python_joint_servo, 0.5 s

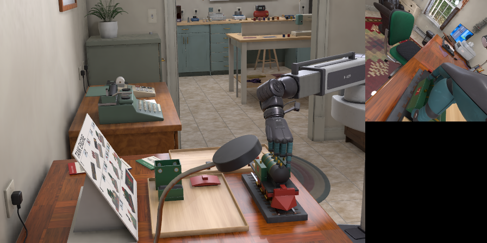R joints -28 89 104 32 -69 -61, 557 370 128, 0 1 -100, 14 99 1, 46, tips 15 0 122, 16 90 122, 7 32 70, -8 29 64, -17 31 56. Torso joints 586. Base. Camera 1175 1698 659, -21 -94 -26, -97 23 -3
arm.servo_j([-0.481, 1.554, 0.104, 0.555, -1.211, -1.057])
arm.gripper.move(0.046)
arm.move_thumb(0.015, 0.000, 0.122)
arm.move_index(0.016, 0.090, 0.122)
arm.move_middle(0.007, 0.032, 0.070)
arm.move_ring(-0.008, 0.029, 0.064)
arm.move_little(-0.017, 0.031, 0.056)
torso.move(0.586)
base.move(0.000, 0.000, 0.000)

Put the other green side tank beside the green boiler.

arm.servo_j([-0.482, 1.544, 0.103, 0.557, -1.203, -1.062])
arm.gripper.move(0.032)
arm.move_thumb(0.016, 0.022, 0.121)
arm.move_index(0.016, 0.075, 0.123)
arm.move_middle(0.007, 0.033, 0.070)
arm.move_ring(-0.008, 0.029, 0.063)
arm.move_little(-0.016, 0.031, 0.057)
